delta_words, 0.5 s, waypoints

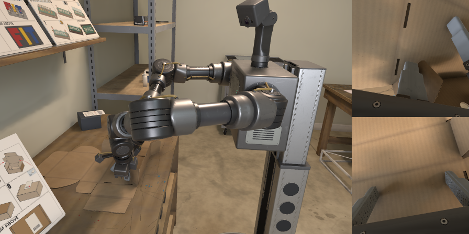R -234 599 1054, -59 80 5, 9 0 100, 110. L -171 588 917, 0 91 42, 10 -42 90, 0. Base. Camera 1437, 1 35 94, 100 -3 0

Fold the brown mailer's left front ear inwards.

R left 1 down 16 away 1 tipright 2 open 1 L right 27 down 1 away 26 tipright 2 B500500500
